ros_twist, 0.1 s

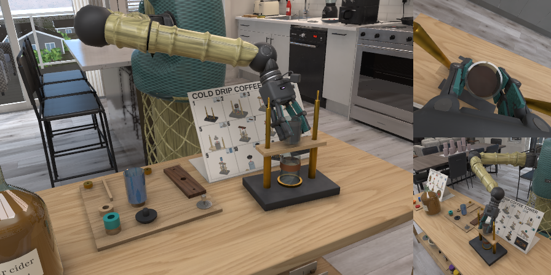R 861 -187 197, 60 -3 -80, -6 -100 -1, 52. Camera 1494 -894 571, -77 51 -38, 57 82 -5

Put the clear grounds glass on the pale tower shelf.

twist: {linear: {x: 0.004, y: 0.003, z: -0.027}, angular: {x: 0.00, y: 0.00, z: 0.00}}
gripper: {position: 0.044}
